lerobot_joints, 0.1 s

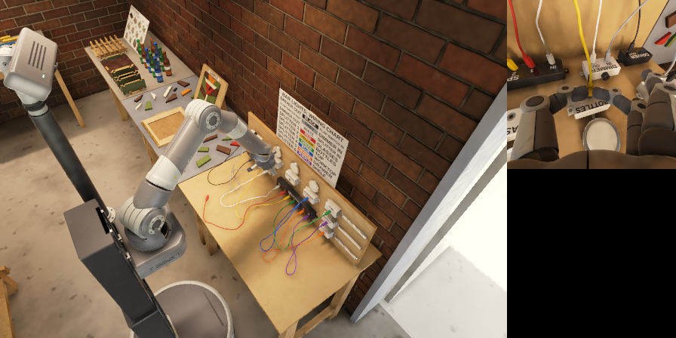R joints -21 53 -13 95 -88 -24 36, 737 207 1034, 42 32 -85, -2 94 34, 5, tips 0 -17 159, 30 94 176, 0 11 161, -30 94 176. Torso joints 987. Base. Camera 19 -713 2280, 38 56 -74, 83 -56 0
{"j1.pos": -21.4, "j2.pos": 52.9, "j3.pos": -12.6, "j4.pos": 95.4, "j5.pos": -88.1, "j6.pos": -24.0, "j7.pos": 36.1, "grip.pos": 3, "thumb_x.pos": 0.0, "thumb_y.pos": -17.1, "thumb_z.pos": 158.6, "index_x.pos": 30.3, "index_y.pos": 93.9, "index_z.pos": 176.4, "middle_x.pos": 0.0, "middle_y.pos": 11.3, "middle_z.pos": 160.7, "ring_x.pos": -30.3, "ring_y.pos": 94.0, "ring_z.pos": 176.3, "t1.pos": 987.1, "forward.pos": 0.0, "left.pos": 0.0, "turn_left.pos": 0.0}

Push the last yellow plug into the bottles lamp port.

{"j1.pos": -21.5, "j2.pos": 53.4, "j3.pos": -12.9, "j4.pos": 94.5, "j5.pos": -88.9, "j6.pos": -24.4, "j7.pos": 37.3, "grip.pos": 0, "thumb_x.pos": 0.0, "thumb_y.pos": -9.1, "thumb_z.pos": 153.7, "index_x.pos": 30.3, "index_y.pos": 93.1, "index_z.pos": 176.5, "middle_x.pos": 0.0, "middle_y.pos": -1.7, "middle_z.pos": 153.5, "ring_x.pos": -30.3, "ring_y.pos": 93.9, "ring_z.pos": 176.3, "t1.pos": 987.1, "forward.pos": 0.1, "left.pos": 0.0, "turn_left.pos": 0.0}
